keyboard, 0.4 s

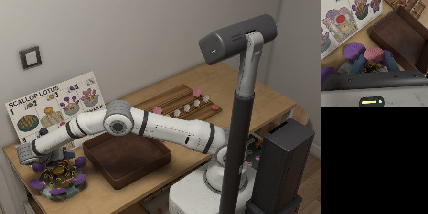R -385 1104 1172, 40 66 64, 91 -38 -18, 50. Base. Camera 1205, 0 59 81, 100 0 0

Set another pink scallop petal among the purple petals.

> f9 x10
